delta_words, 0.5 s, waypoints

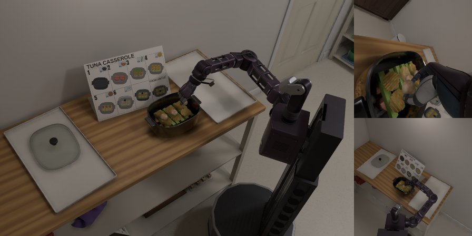R 117 1281 1268, -25 96 16, -52 1 -85, 18, tips 13 18 105, 13 60 105, 6 37 56, -8 35 50, -18 34 45. Base. Camera 1398, 5 74 67, 100 -6 0

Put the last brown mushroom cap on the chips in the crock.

R down 41 away 1 close 15t501505499i500495499m500500501r500500500l500500500 B500500500
